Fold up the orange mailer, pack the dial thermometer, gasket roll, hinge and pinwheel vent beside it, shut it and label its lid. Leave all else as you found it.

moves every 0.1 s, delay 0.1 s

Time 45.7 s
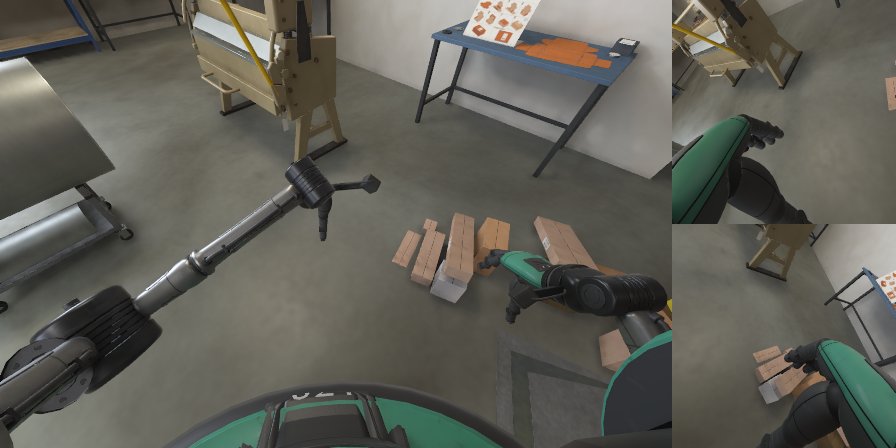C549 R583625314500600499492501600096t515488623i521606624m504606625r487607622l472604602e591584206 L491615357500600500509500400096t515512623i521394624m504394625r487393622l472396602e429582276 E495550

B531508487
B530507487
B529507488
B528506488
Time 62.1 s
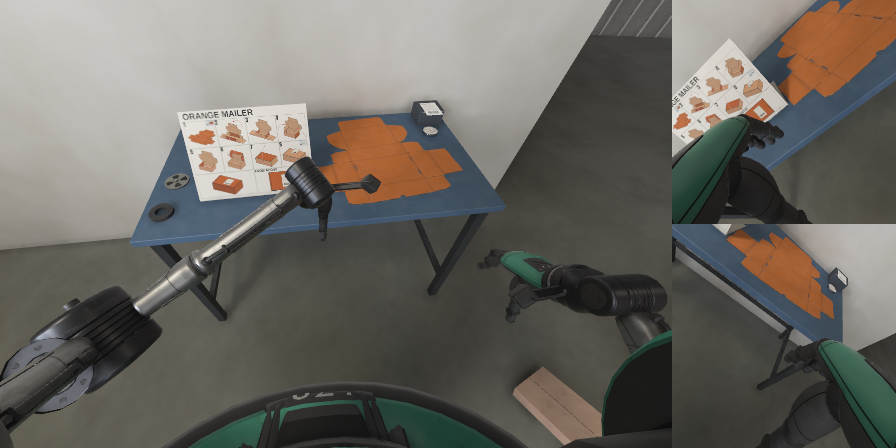C549 R583625314500600499492501600096t515488623i521606624m504606625r487607622l472604602e590584205 L491615357500600500509500400096t515512623i521394624m504394625r487393622l472396602e428582277 E495550

B524497503
B522498503
B519498502
B516498502
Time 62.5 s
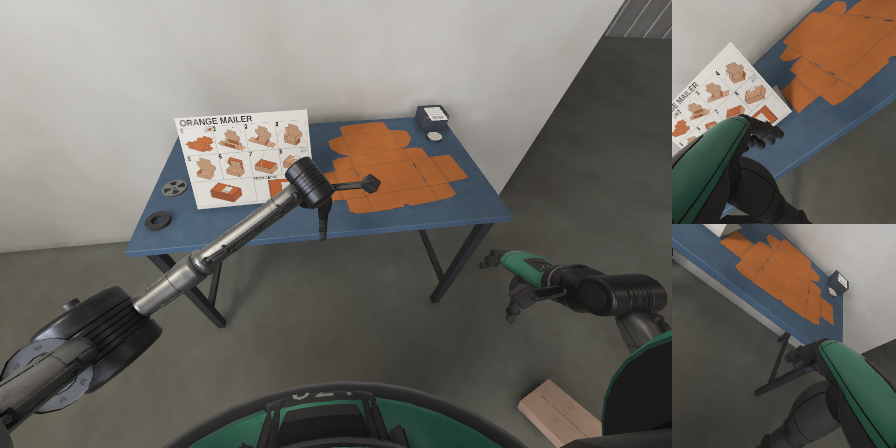C549 R583625314500600499492501600096t515488623i521606624m504606625r487607622l472604602e590584206 L491615357500600500509500400096t515512623i521394624m504394625r487393622l472396602e428582277 E495550

B513498501
B510499501
B506500501
B503500501
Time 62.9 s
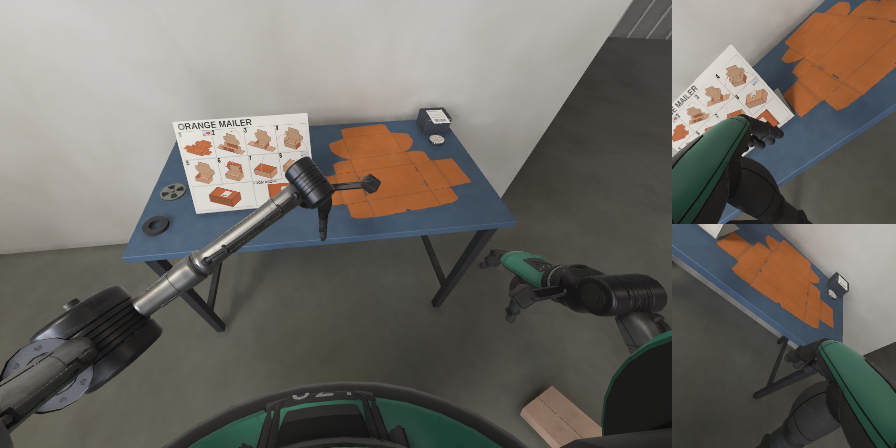C549 R583625314500600499492501600096t515488623i521606624m504606625r487607622l472604602e590584206 L491615357500600500509500400096t515512623i521394624m504394625r487393622l472396602e428582278 E495550

hold
hold
hold
hold
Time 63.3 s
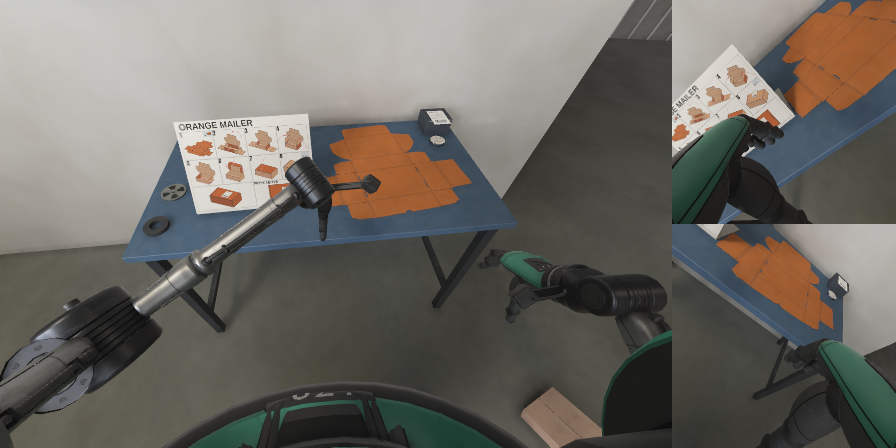C549 R583624314500600499492501600096t515488623i521606624m504606625r487607622l472604602e590584207 L491614357500600500509500400096t515512623i521394624m504394625r487393622l472396602e428582279 E495550

hold
hold
hold
hold
B501498500
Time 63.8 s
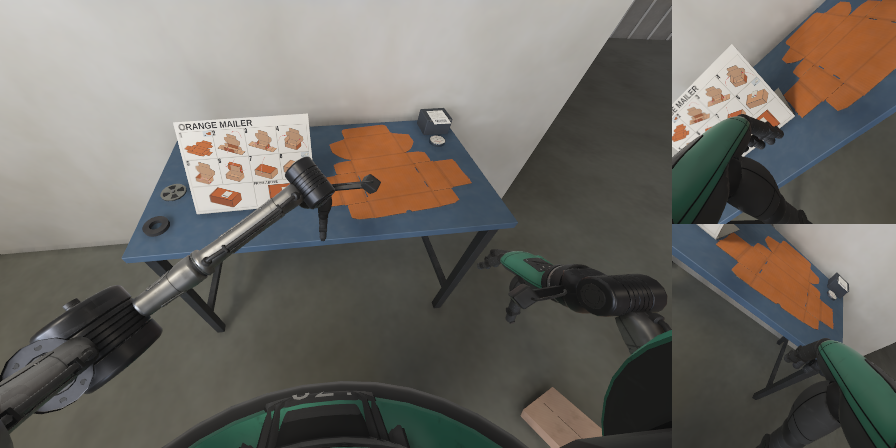C549 R583625314500600499492501600096t515488623i521606624m504606625r487607622l472604602e590584207 L491615357500600500509500400096t515512623i521394624m504394625r487393622l472396602e428582279 E495550

B503494502
B506488503
B509481505
B512473507
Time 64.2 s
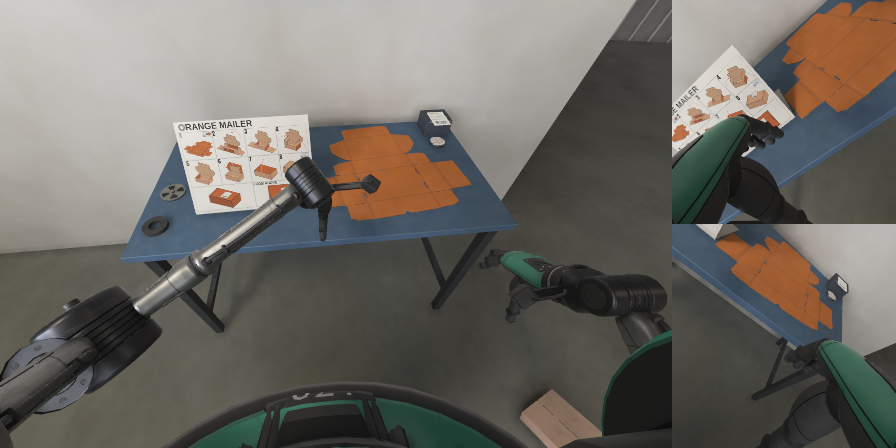C549 R583624314500600500492500600096t515488623i521606624m504606625r487607622l472604602e591584208 L491614357500600500509500400096t515512623i521394624m504394625r487393622l472396602e429582279 E495550

B516467508
B519462509
B521457511
B523452513
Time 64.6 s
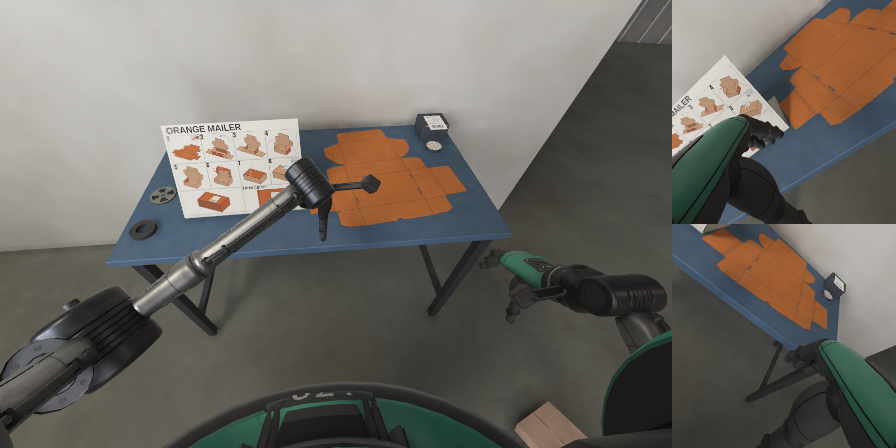C549 R583624314500600500492500600096t515488623i521606624m504606625r487607622l472604602e590584208 L491614357500600500509500400096t515512623i521394624m504394625r487393622l472396602e428582279 E495550

B525448513
B527444514
B529441515
B530438516
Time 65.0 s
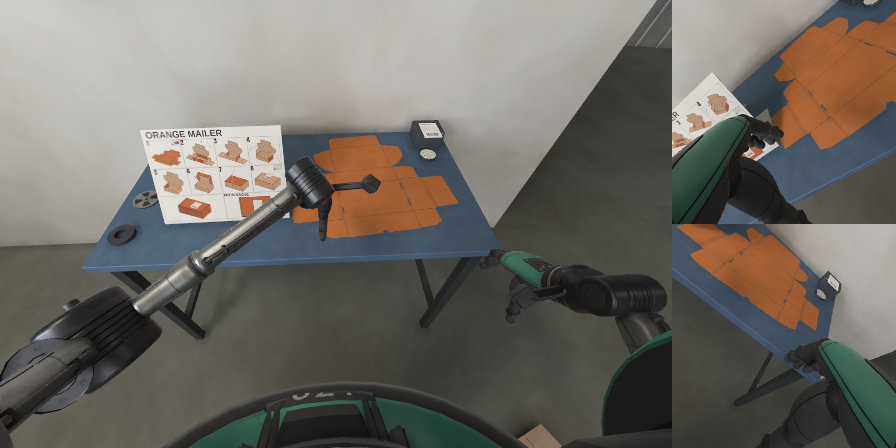C549 R583624314500600499492501600096t515488623i521606624m504606625r487607622l472604602e590584207 L491614357500600500509500400096t515512623i521394624m504394625r487393622l472396602e429582279 E495550

B531437516
B532436516
B532436516
B531436517
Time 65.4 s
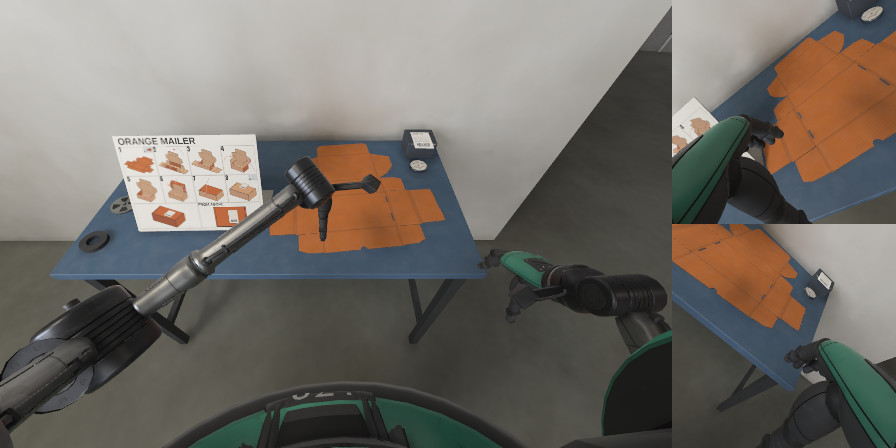C549 R583625314500600499492501600096t515488623i521606624m504606625r487607622l472604602e590584207 L491614357500600500509500400096t515512623i521394624m504394625r487393622l472396602e428582279 E495550

B530437516
B530439515
B529441515
B527444515
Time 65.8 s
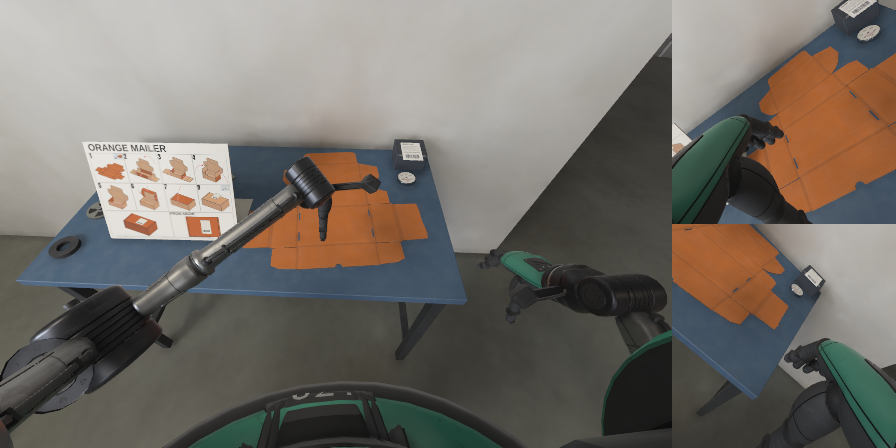C549 R583625314500600499492501600096t515488623i521606624m504606625r487607622l472604602e589584207 L491614357500600500509500400096t515512623i521394624m504394625r487393622l472396602e428582279 E495550

B525448513
B523453512
B520458511
B517464509
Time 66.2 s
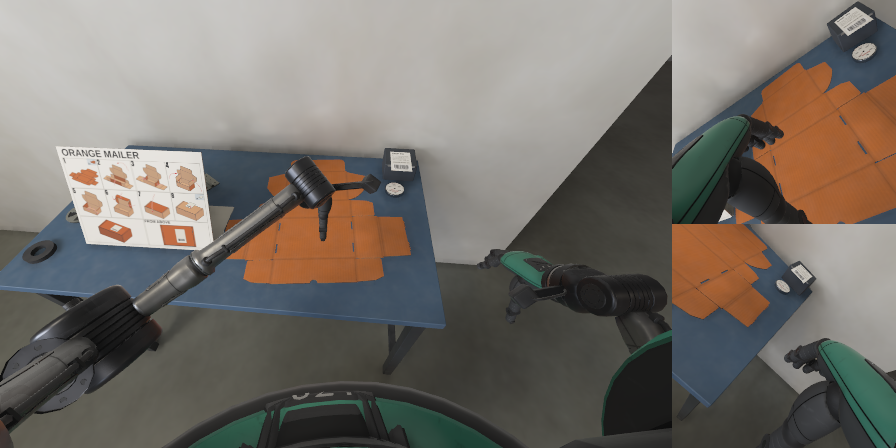C549 R583625314499600499492501600096t515488623i521606624m504606625r487607622l472604602e589584207 L491615357500600500509500400096t515512623i521394624m504394625r487393622l472396602e428582278 E495550

B515469507
B512475506
B509482505
B506489503
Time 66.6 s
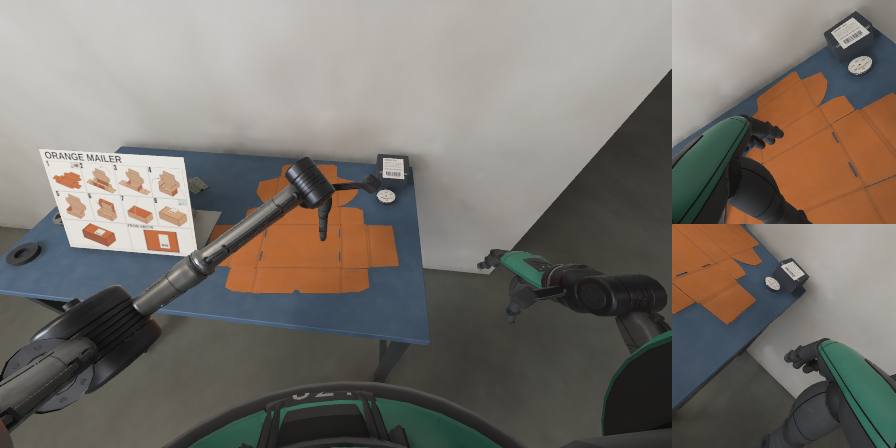C549 R583625314499600499492501600096t515488623i521606624m504606625r487607622l472604602e589584207 L491615357500600500509500400096t515512623i521394624m504394625r487393622l472396602e428582278 E495550

B502495501
hold
hold
hold
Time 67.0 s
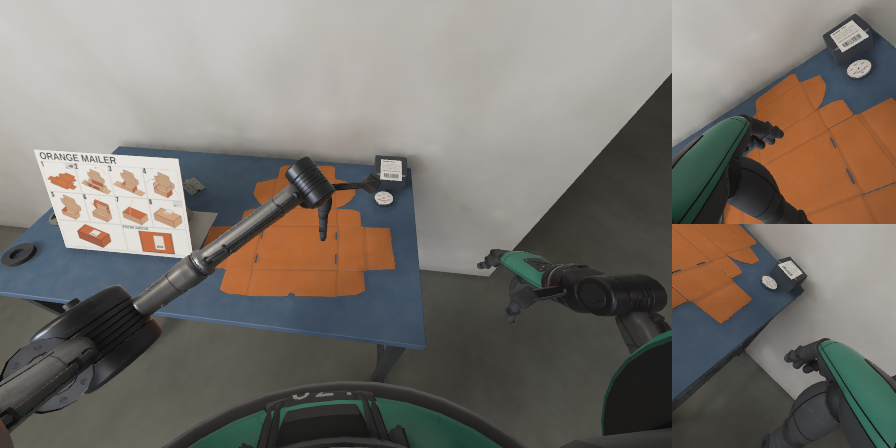C549 R583625314500600499492501600096t515488623i521606624m504606625r487607622l472604602e590584207 L491615357500600500509500400096t515512623i521394624m504394625r487393622l472396602e428582278 E495550

hold
hold
R493504510500498500500
R484507520500495500500
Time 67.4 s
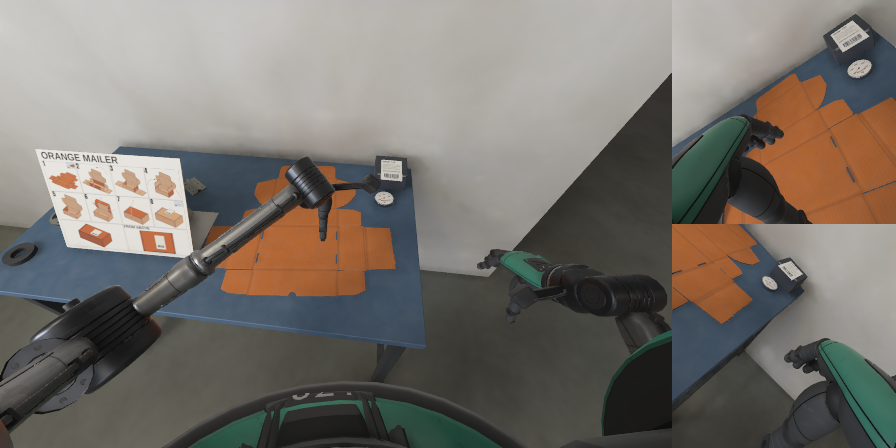C549 R583625314500600499492501600096t515488623i521606624m504606625r487607622l472604602e590584207 L491615357500600500509500400096t515512623i521394624m504394625r487393622l472396602e428582279 E495550

R478510529500493500500
R474512535500492500500
R472513538501492500500
R471514539501491500500
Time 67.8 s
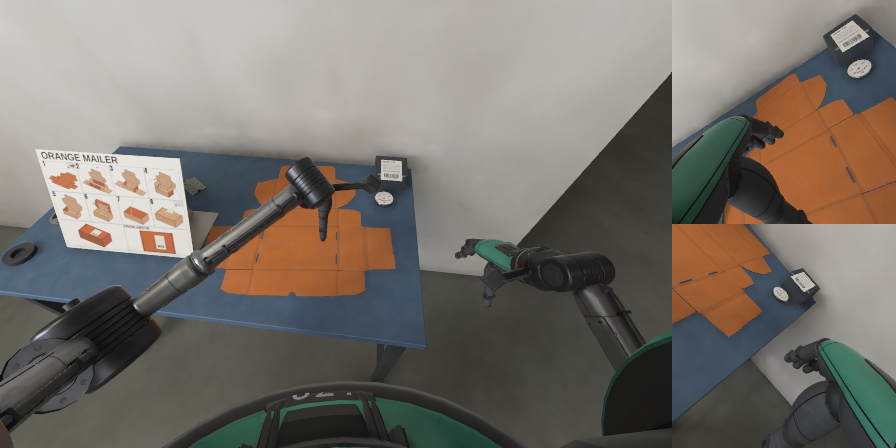C549 R574629326500600499482501598096t515488623i521606624m504606625r487607622l472604602e592589220 L491615357500600500509500400096t515512623i521394624m504394625r487393622l472396602e428582279 E495550

R471514539501491500500
R471513538501491500500
R472512537501492500500
R474512535501492501500
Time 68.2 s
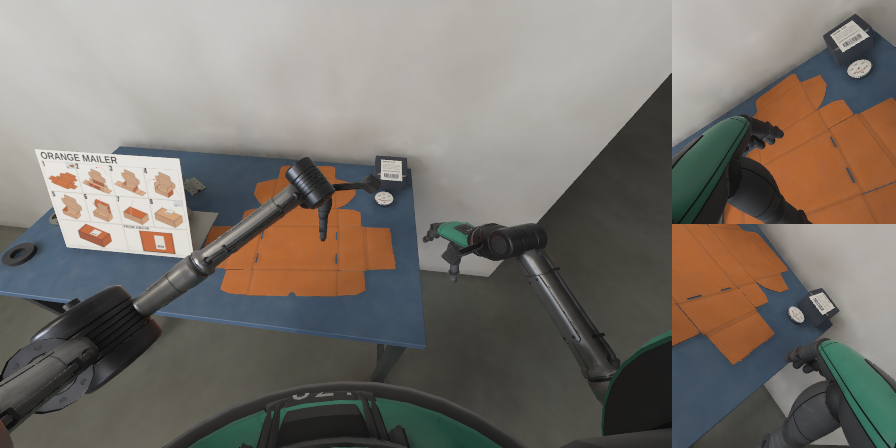C549 R562635343500600499469501595096t515488623i521606624m504606625r487607622l472604602e590593239 L491615357500600500509500400096t515512623i521394624m504394625r487393622l472396602e428582279 E495550

R479510527501494501500
R485506519501496500500
R492502509
R498500502500499500500
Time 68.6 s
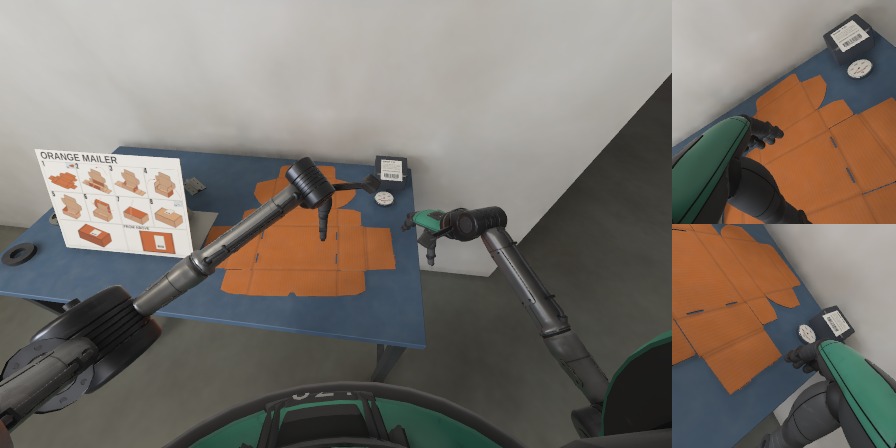C549 R553640355500600500460500592096t515488623i521606624m504606625r487607622l472604602e585595252 L491615357500600500509500400096t515512623i521394624m504394625r487393622l472396602e428582278 E495550

hold
R500500500
L500499500
Re497503499
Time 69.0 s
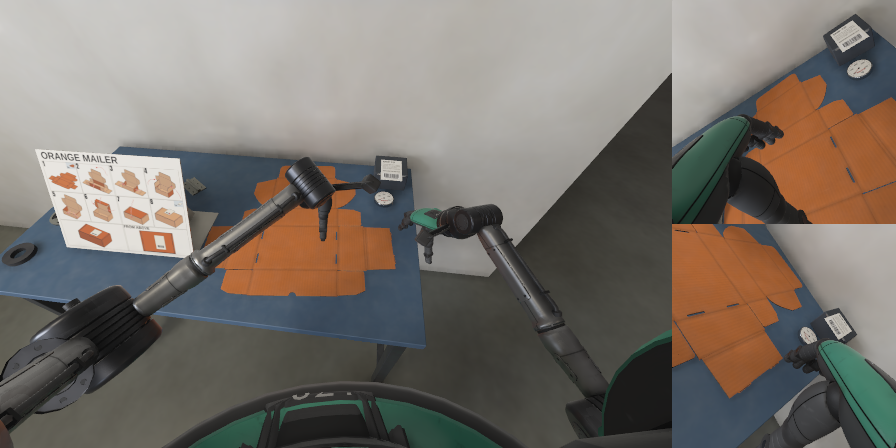C549 R552640355500600499459501591096t515488623i521606624m504606625r487607622l472604602e585595253 L491615357500600500509500400096t515512623i521394624m504394625r487393622l472396602e428582279 E495550

R500499500
Re500507500 Le500505502
R500498500e502510501 Le500508503
Re503513501 L500500499e500512504
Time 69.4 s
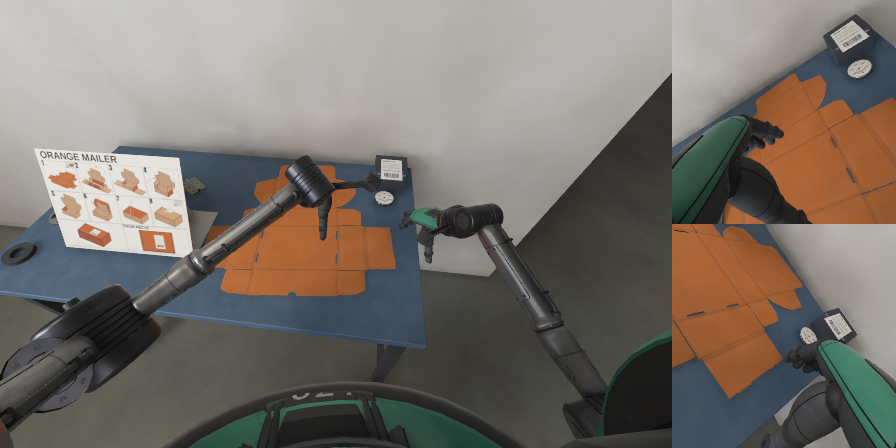C549 R552639355500600500459500591096t515488623i521606624m504606625r487607622l472604602e584595253 L491613357500600500509500400096t515512623i521394624m504394625r487393622l472396602e428582279 E495550

Re503514502 L500497500e500512505
Re503515503 Le500512506
R500498500e504517503 Le501514507
Re504518504 Le501515508
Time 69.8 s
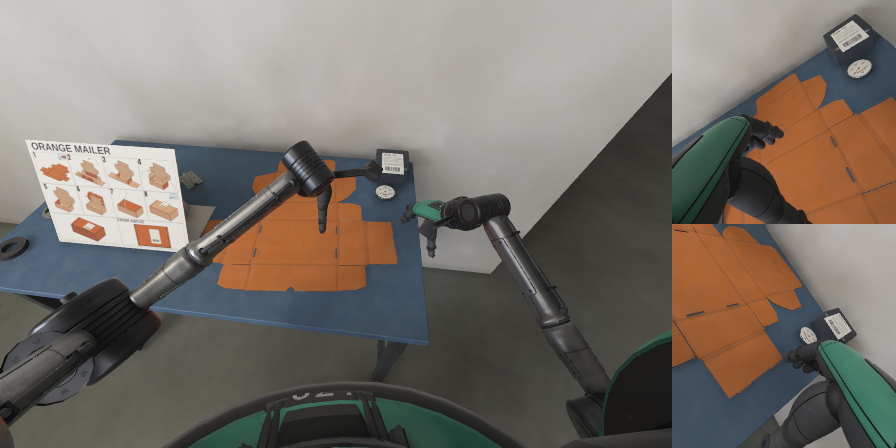C550 R552632355500600500460500591096t515488623i521606624m504606625r487607622l472604602e586594254 L491607356500600500509500400096t515512623i521394624m504394625r487393622l472396602e428580280 E495550

Re503519505 Le501516508
Re503519505 Le502515508
Re504518505 Le502515509
Re504518506 Le502515509
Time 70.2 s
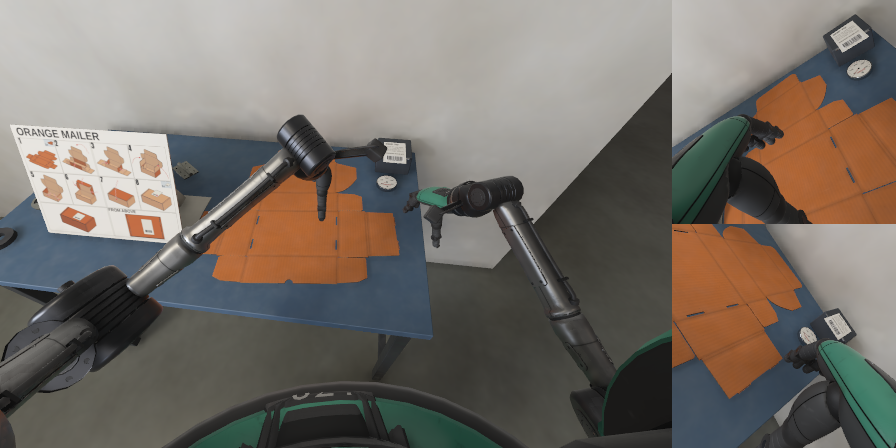C550 R552623354500600500460500591096t515488623i521606624m504606625r487607622l472604602e587593254 L491598355500600500509500400096t515512623i521394624m504394625r487393622l472396602e429578282 E495550

Re503519506 Le502515509
Re503519507 Le502515510
R500499500e503519508 Le503515510
R500500500e503519508 Le503515510
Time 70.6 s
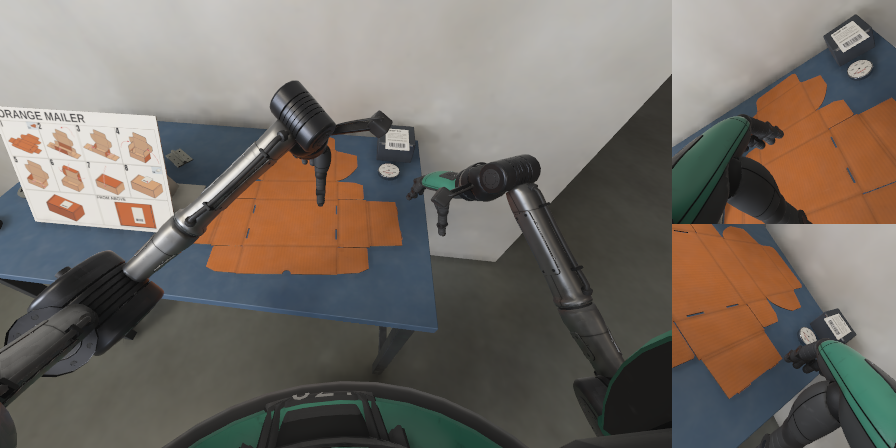C551 R552613352500600500460500591096t515488623i521606624m504606625r487607622l472604602e589592255 L491588353500600500509500400096t515512623i521394624m504394625r487393622l472396602e430575284 E495550

R500500500e503516507 L500500500e503513509
Re502513506 Le502510507
R500500500e501510504 L500500500e502507506
Re501507503 Le501506504
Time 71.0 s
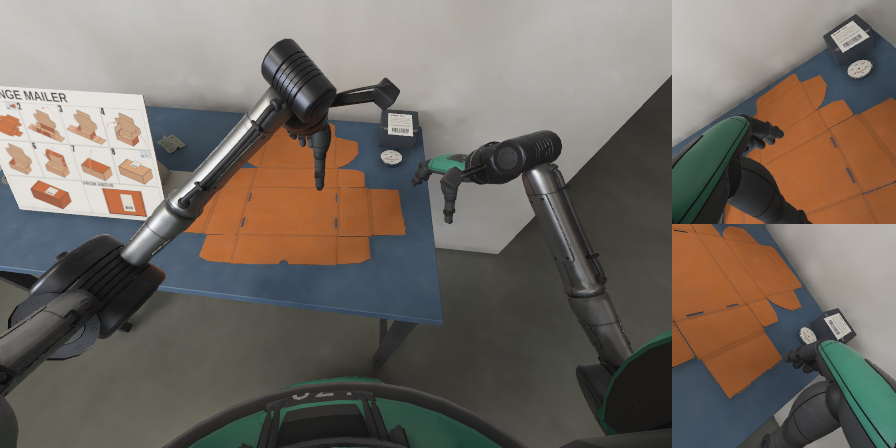C553 R552605350500600500460500591096t515488623i521606624m504606625r487607622l472604602e590590256 L491579351500600500509500400096t515512623i521394624m504394625r487393622l472396602e431572286 E495550

hold
R500501499
hold
hold
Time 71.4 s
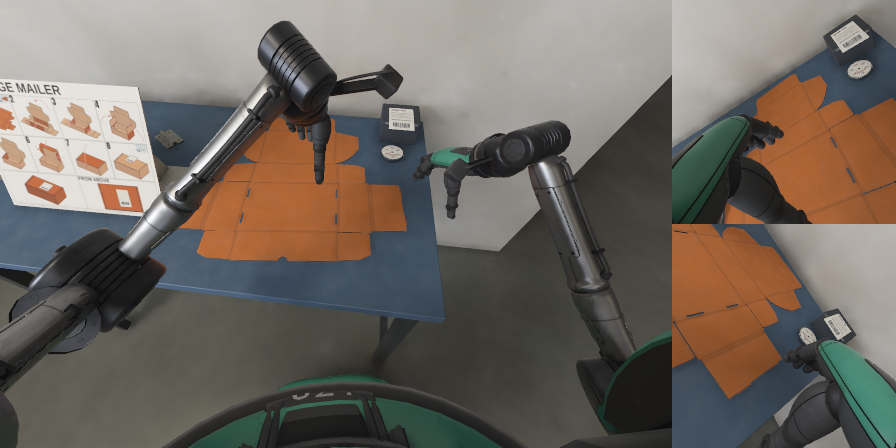C553 R553602349500600500460500591096t515488623i521606624m504606625r487607622l472604602e590590257 L492577351500600500509500400096t515512623i521394624m504394625r487393622l472396602e432572286 E495550

hold
hold
Lm500502500
Li498500500m500519499r500511501l500502501
Li496500500m500544485r500542494l502524507
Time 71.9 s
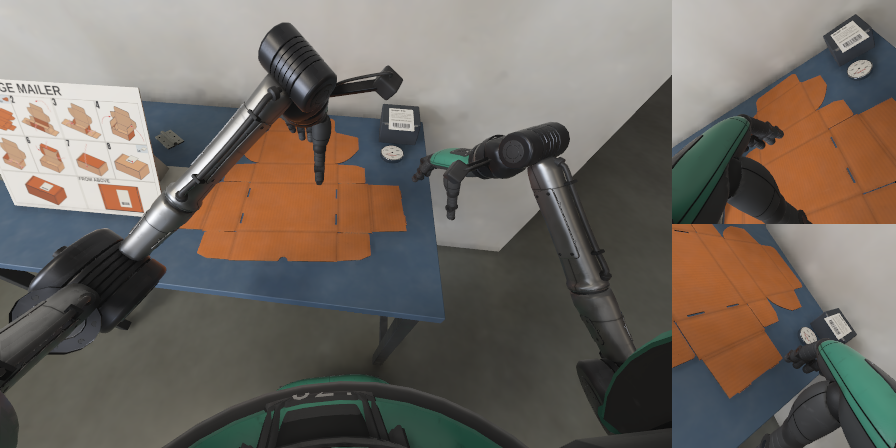C553 R553603349500600500460500591096t515488623i521606624m504606625r487607622l472604602e590590257 L492577351500600500509500400096t515512623i521394624m504395625r487393622l472396602e432572286 E495550

Li495500500m501555462r502563467l506554496
Lm502541456r503551448l507561468
Li498500500m502518469l505539455
Lm501504487l501511465
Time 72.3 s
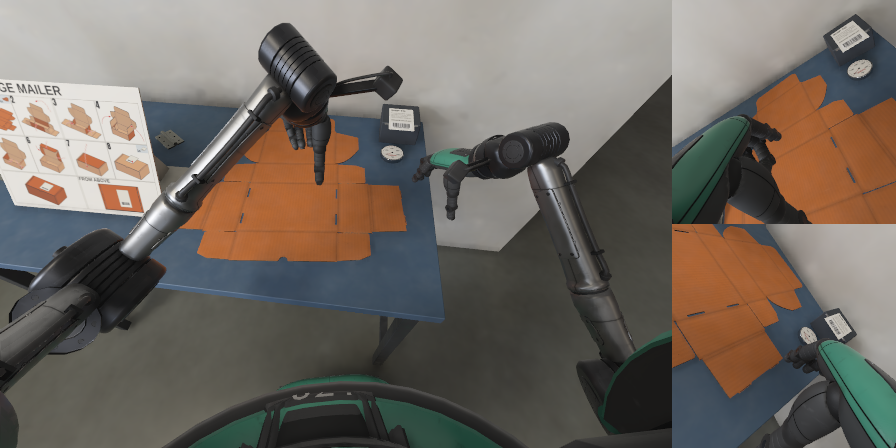C553 R553603349500600500460500591096t515488623i521606624m504606625r487607622l472604602e590590257 L492577351500600500509500400072t515512623i516396624m505455585r490460581l478459587e432572286 E495550

Lm501501494l500499484
Lm500500495r500500495l500499494
Rm500498500 Ll501500497
Ri498500500m500481499r500489501l500498501
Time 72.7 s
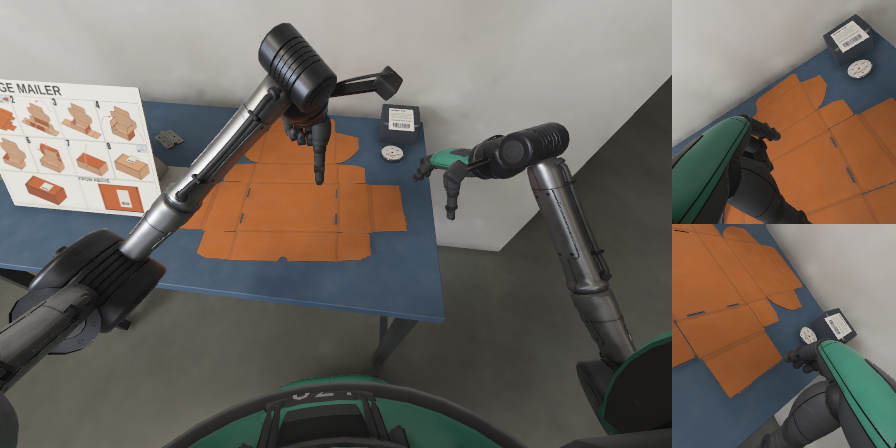C553 R553603349500600500460500591096t515488623i521606624m504606625r487607622l472604602e590590257 L492577351500600500509500400072t515512623i516395624m506456575r490460568l478461561e432572286 E495550

Ri496500500m500456485r500458494l502476507
Ri495500500m502445462r502437467l506446496
Rm502459456r503449447l507439468
Ri498500500m502482469r502476456l505461455
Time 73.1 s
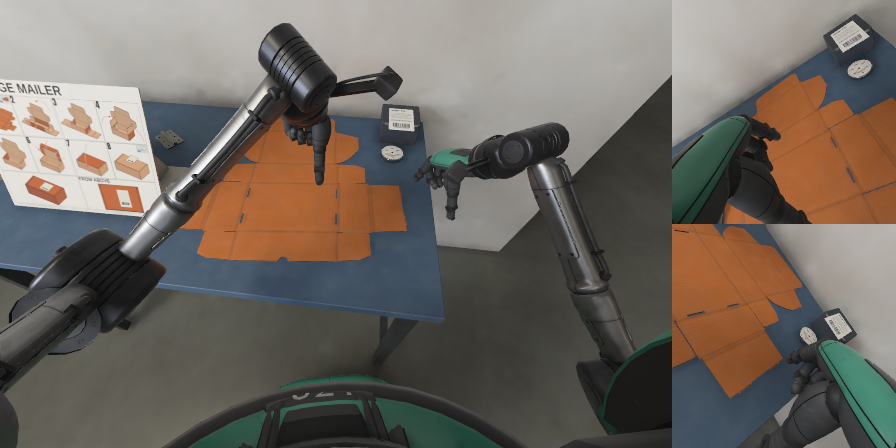C553 R553603349500600500460500591076t515488623i517605624m505553600r488550603l476563606e590590257 L492577351500600500509500400072t515512623i516395624m506456574r490460567l479461560e432572286 E495550

Rr501496479l501489465
Rm500499494l500501484
Rm500500495r500500498l500501494
R496503506r500501496l501500497 L493504503e491499501
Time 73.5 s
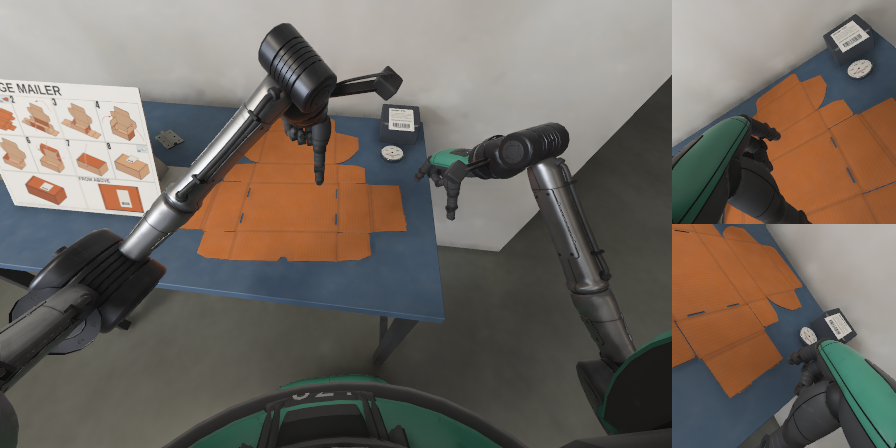C553 R553603349500600500460500591072t515488623i516605624m506544577r490539570l478539562e590590257 L492577351500600500509500400072t515512623i516395624m506456574r490460567l479461560e432572286 E495550

R489509515499501500500 L483511507499499500500e480497499
R481516524498502499500r500500498 L472518512e475500494
R476519532498502499500r500500499 L463522515498498500500e475503488
R474522535497502499500 L458526516498498499500
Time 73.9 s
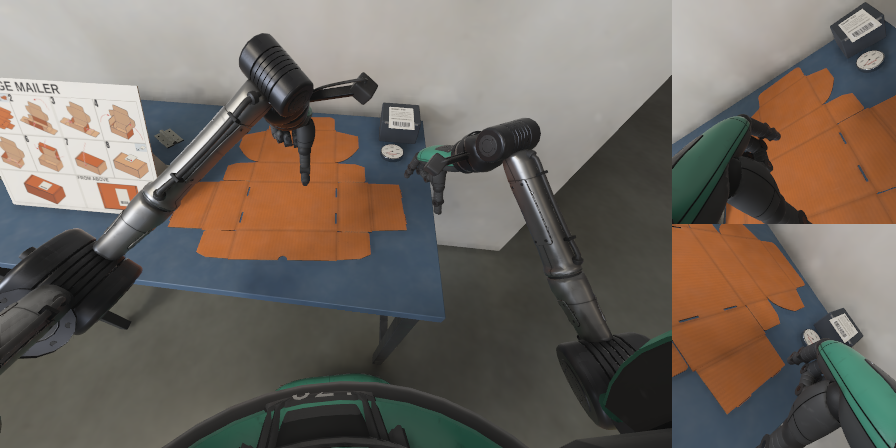C553 R547607356501600497461503592072t515488623i515606624m506544574r490540566l479539560e586590262 L483582354500600499510499401072t515512623i516395624m506456574r490460566l479461560e425570285 E495550

R473523536497502499500 L458526517499498499500
R473523535498502499500 L458526517499498500500
R474522534498502499500 L459526517498498500500e486506488
R479518529498502499500 L459526517498498500500e489505489
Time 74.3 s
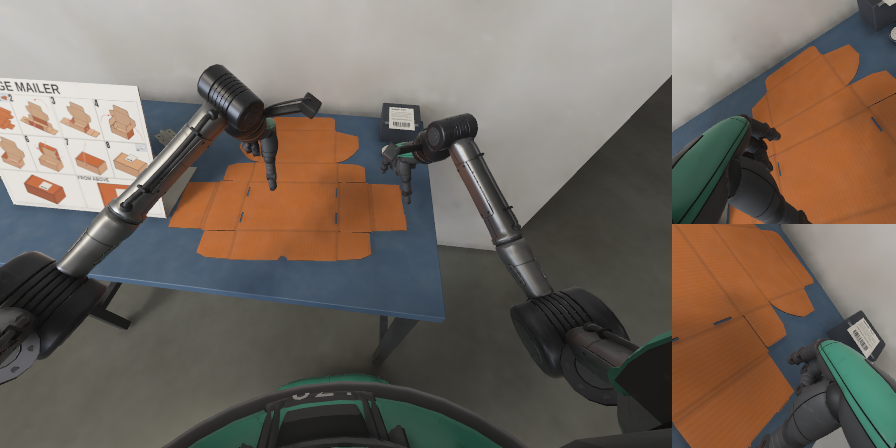C553 R536617371502600492464508593072t515488623i515606624m506544574r490540566l479539560e575588276 L465593361501600496513496401072t515512623i515394624m506456574r490460566l479461560e415573279 E495550

R484513521499502499500 L458526517499498500500
R491507513 L458525517499498500500
L459526517499498500500
L458525517499497500500
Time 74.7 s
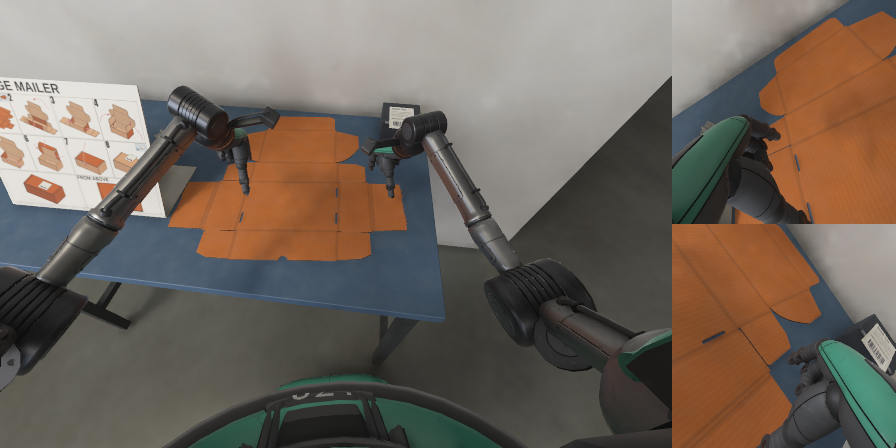C553 R530622379503599490466511593072t515488623i515606624m506544574r490540566l479539560e567584284 L447605369501600493516493402072t515512623i515394624m506456574r490460566l479461560e411574275 E495550

R500500499 L458526517499497500500
L460525517499498500500
L461524516499498500500
R500500500 L467520514499498500500
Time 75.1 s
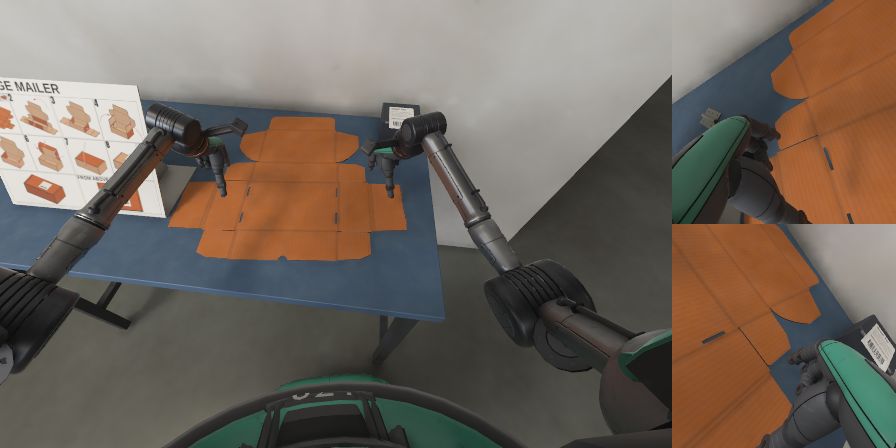C553 R530622379503599491466510593072t515488623i515606624m506544574r490540566l479539560e567584284 L428616376502600491520490402072t515512623i515394624m506456574r490460566l479461560e409572275 E495550

L476515510
L486508506
hold
hold
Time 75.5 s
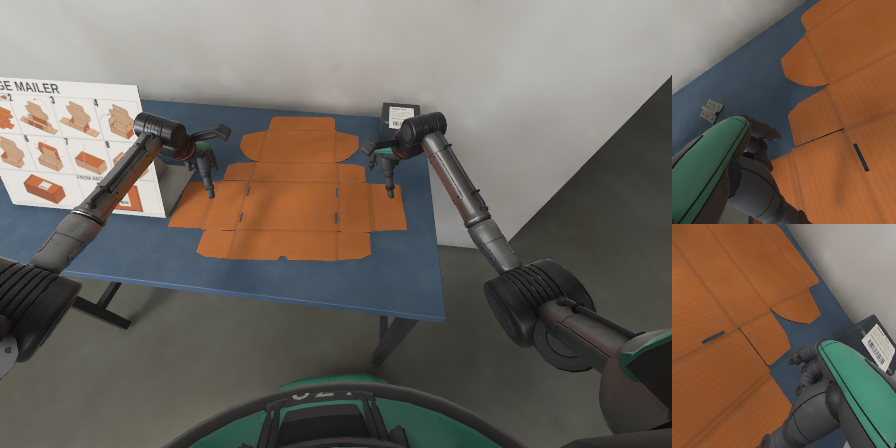C553 R530622379503599491466510593072t515488623i515606624m506544574r490540566l479539560e567584284 L419622380502599490521489403072t515512623i515394624m506456574r490460566l479461560e410571277 E495550

hold
R500501500 L500501500
R500508500 L500508501
R500516500 L500515501
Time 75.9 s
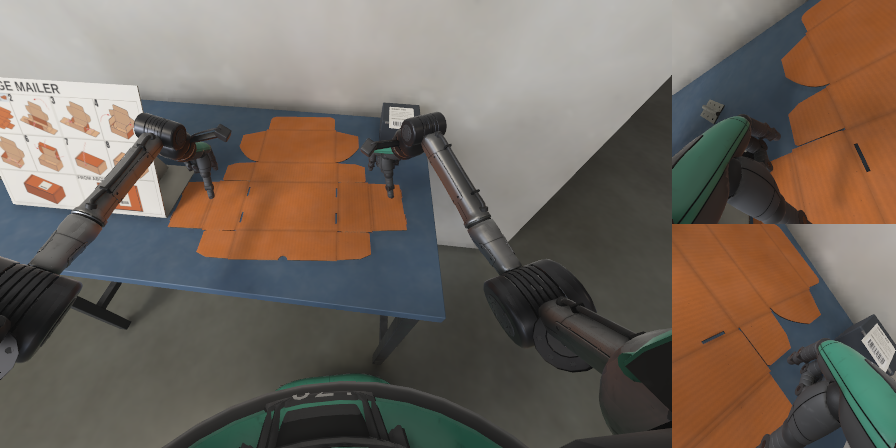C553 R530622379503600491466510593072t515488623i515606624m506544574r490540566l479539560e567584284 L419623380502599490521490403072t515512623i515394624m506456574r490460566l479461560e410571277 E495550

R500517499 L500516500
R500514499 L500514500
R500512499 L501511500
R499510499 L501510499
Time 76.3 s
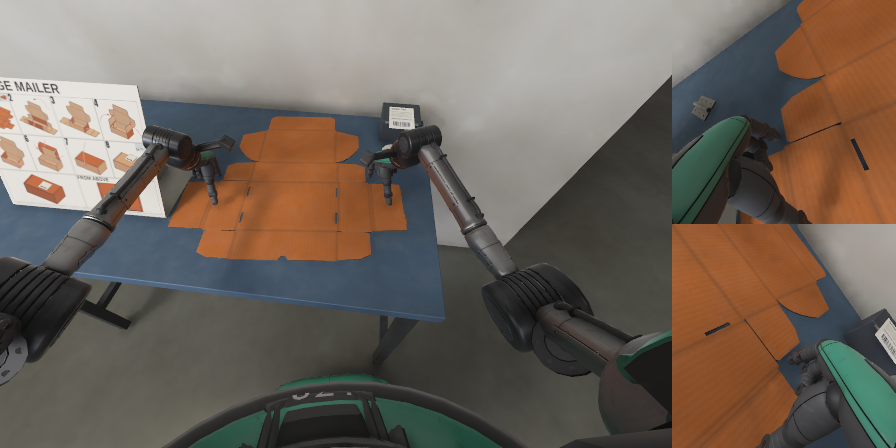C553 R530629379503599490466510593072t515488623i515606624m506544574r490540566l479539560e566585283 L419629380502599490521490403072t515512623i515394624m506456574r490460566l479461560e412572277 E495550

R497506496 L503506495
R496503492 L505505491499500500500
R499502492 L506504489498502500500
R504502493 L507504487498503500500i501504502
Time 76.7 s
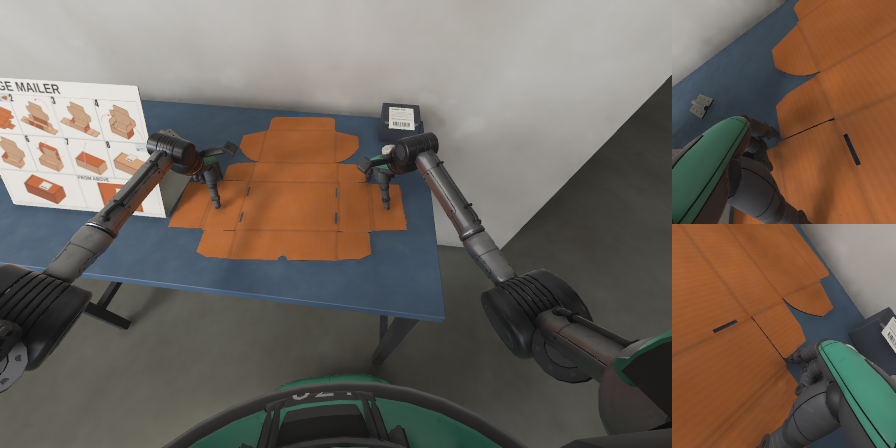C553 R528631377503600491466509594073t515488623i515607623m506544574r490540566l479539560e566587281 L420631379502600491521491403074t515512623i514391622m506456574r490460566l479461560e412574276 E495550

R509502492i501497501 L509504484498504500500i501505502
R512502491 L510503481498504499500i502507503e488504486
R514501490i500496502 L511503478498505499500i502507503
R514502489i500496502 L512504477498506500500i502507503
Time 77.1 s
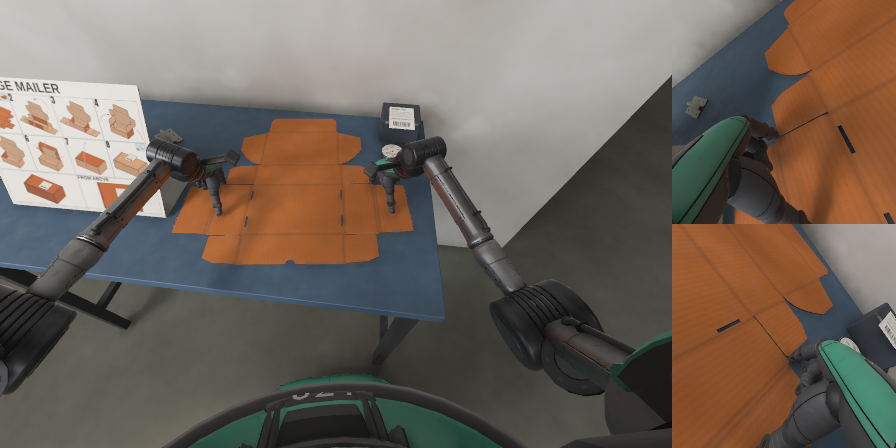C553 R532631374503600492466509594073t515488623i516608623m506544574r490540566l479539560e569588278 L424630372501600491516491402073t515512623i514392623m506456574r490460566l479461560e408575271 E495550

R514502489i500495502 L513504477498506499500i502507503
R515502489i500495502 L513504477498505499500
R514502490 L512504478497505499500i503508503
R513502491 L511504480497505500500
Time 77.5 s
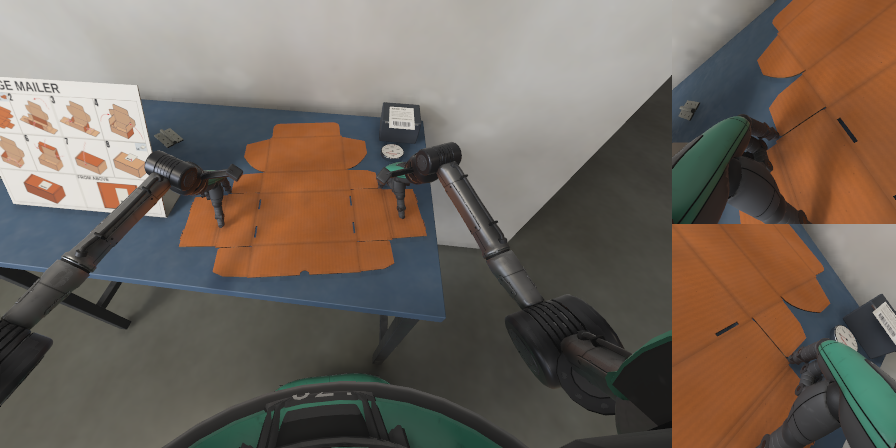C553 R538631370503600492466509594072t515488623i515606623m506544574r490540566l479539560e574590274 L429630363501600492508492401073t515512623i514392623m506456574r490460566l479461560e403577264 E495550

R511502492i500496501 L510504482498505500500i503508503
R509501494 L507503485498504500500i502508503
R508495500 L502497494
R506489506499499500500t500503501i500490502 L500491502497503499500i502508503
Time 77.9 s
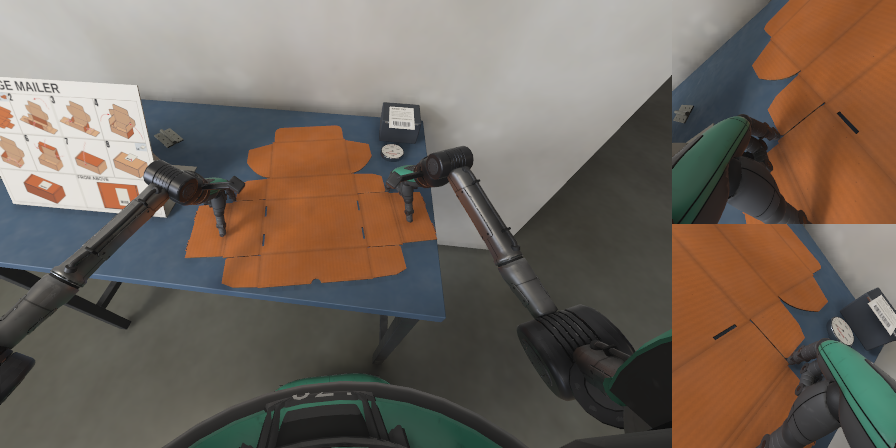C553 R542631367503600491466509593071t515488623i515605624m506544574r490540566l479539560e577590270 L432630357500600492503492400072t515512623i516395624m506456574r490460566l479461560e400578259 E495550

R500489513502494502500t500508501i500488501 L512488501499509499500
R494492517505488503500t500511501i500486495 L529489495501515499500i499497499
R492495518506485504500t500512500i500488490 L538490491503518499500i498494498
R492495518506485505500t500510498i500488484 L539490492503519499500i498494498
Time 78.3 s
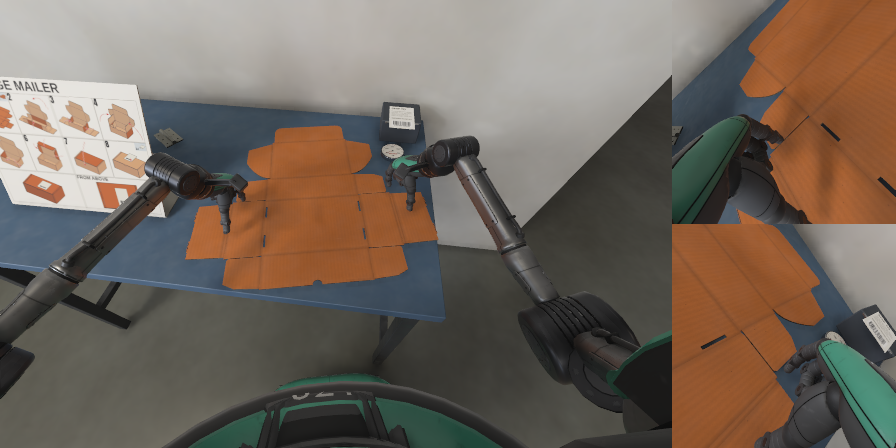C553 R541627373501600496454504589053t515497624i516588623m506544574r490540566l479539560e578588274 L440626356499600492487492401070t515512623i517399626m506456574r490460566l479461560e400577259 E495550

R492496518506485505500t500511491i500496492 L538491492503519499500
R492496519507485505500t500512484i500497493 L538491492503519499500
R491497519507485505500t501514494i500496501m500500499r500500499l500500499 L538492491503519499500
R492497518506485505500t499498500i500499497m501500500r500501500 L536493492503518498500
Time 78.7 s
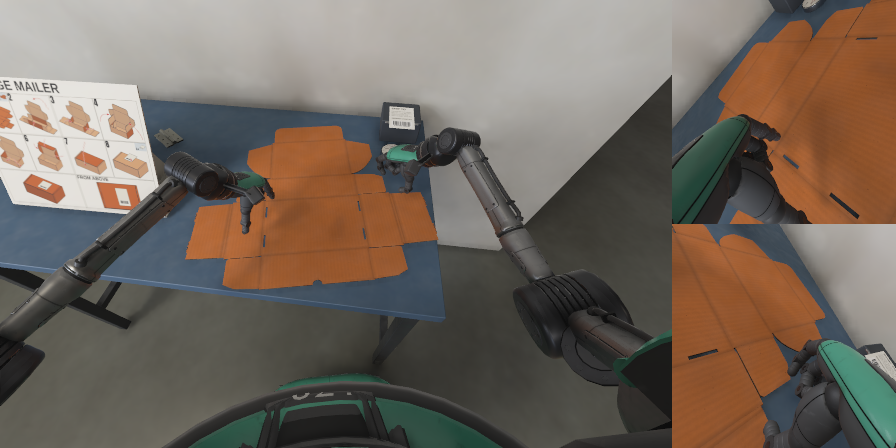C553 R537625382493600504435492576034t516513613i516579610m506544574r490540566l479539560e576585280 L456622353499600497459497409072t515512623i515395624m506456574r490460566l479461560e402578261 E495550

R493497518506485505500t500500496m500500501 L527501494502514499500
R493498517506486505500t500504496i501496499m500500499r500500499 L517507496501509499500
R494504513505489504500t501516494i502488498m500500497r500500497l500500498 L508507498
R496509507503493502500t500500498i500501500m500499500r500500501l500500501
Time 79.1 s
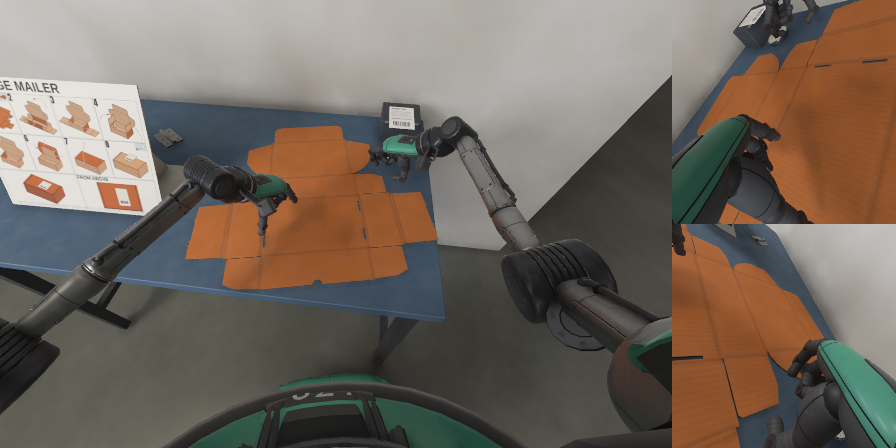C553 R534625389484598510422481559028t516517611i516576609m506544574r490540565l479539559e572579289 L467623351500600500443500418072t515512623i515395624m506456574r490460566l479461560e404579263 E495550

R498508503t500495497m500500501r500500501l500500501
Rm500500502
hold
hold
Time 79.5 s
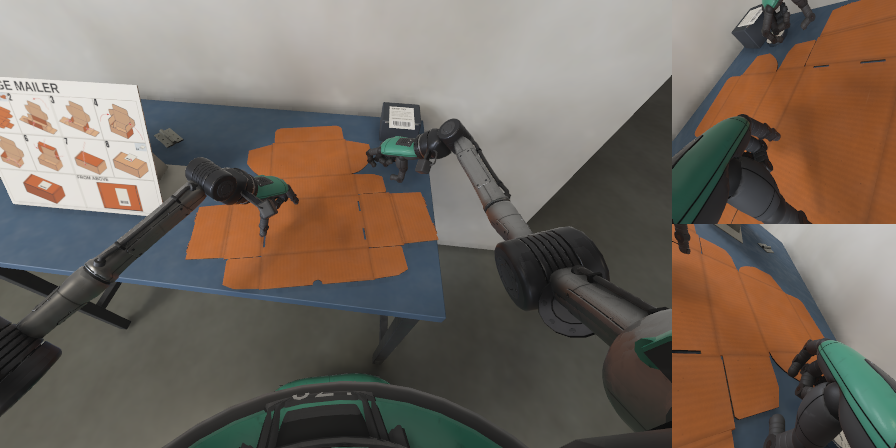C553 R533627391482598511420479556030t516515608i516578609m506544574r490540566l479539560e569576292 L467623351500600500443500417072t515512623i515395624m506456574r490460566l479461560e405579263 E495550

L500507500
L500515500
L500518500
R499501500 L499517500
